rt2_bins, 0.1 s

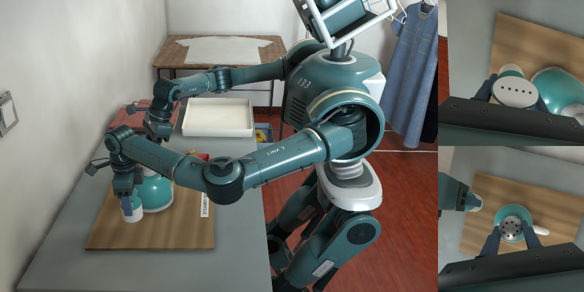R 561 50 182, 30 17 -94, 48 -88 0, 43. L 590 198 116, 0 -1 -100, 5 -100 1, 57. Base. Camera 324 1004 794, 2 -86 -52, -100 -3 0

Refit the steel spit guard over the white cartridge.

0 128 128 128 128 128 128 179 128 128 128 128 128 128 145 128 128 128
